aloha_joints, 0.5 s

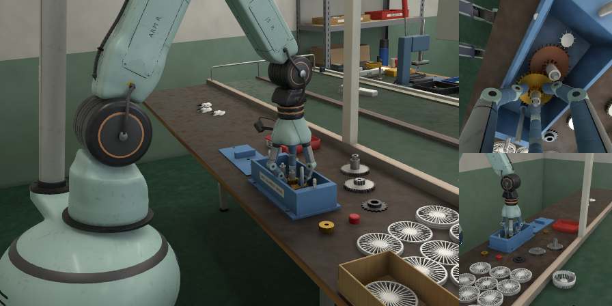R joints 5 14 124 2 31 7, 364 -37 48, 0 0 -100, 97 -25 0, 28, tips 0 -22 146, 19 11 146, -19 11 146. Torso joints 155. Camera -306 -776 466, 53 78 -33, 82 -58 -7
[0.094, 0.237, 2.162, 0.031, 0.548, 0.130, 0.19, 0.000, -0.022, 0.146, 0.019, 0.011, 0.146, -0.019, 0.011, 0.146, 0.155]

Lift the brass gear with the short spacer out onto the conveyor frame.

[0.094, 0.240, 2.162, 0.031, 0.545, 0.131, 0.04, 0.000, -0.004, 0.139, -0.002, -0.002, 0.136, 0.002, -0.001, 0.136, 0.155]
